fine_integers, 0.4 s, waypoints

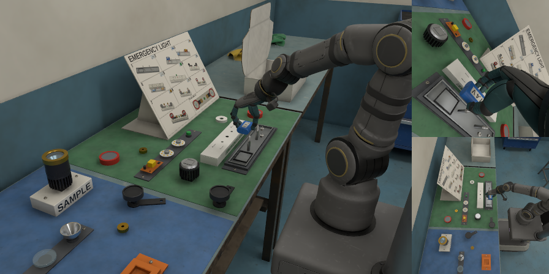R 366 -142 898, 0 -17 -99, 100 -2 0, 30, tips 13 18 105, 20 60 105, 5 60 105. Base. Camera 59 757 1357, 38 -80 -47, -90 -44 1
36608,-14165,89837,21578,21065,-1856,2982,1291,1756,10465,2005,6026,10539,526,5970,10479,0,0,0

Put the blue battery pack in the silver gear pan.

36662,-14153,85275,21531,21168,-1771,1521,1369,3048,10221,1964,5297,10323,529,5341,10287,-13,-1,1
